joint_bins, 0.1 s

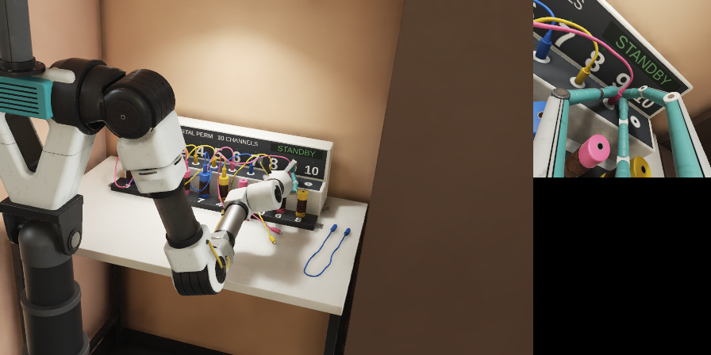R joints 4 16 -3 90 -6 -15 102, 721 -370 120, 98 -4 -17, -1 -99 17, 3, tips 0 -13 197, 3 4 196, -4 5 197. Torso joints 494. Base. Camera -886 -646 864, 88 19 -43, 25 -97 8

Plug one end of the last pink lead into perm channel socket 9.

128 127 128 127 128 129 128 84 128 128 128 128 128 128 128 128 128 128 128 128 128
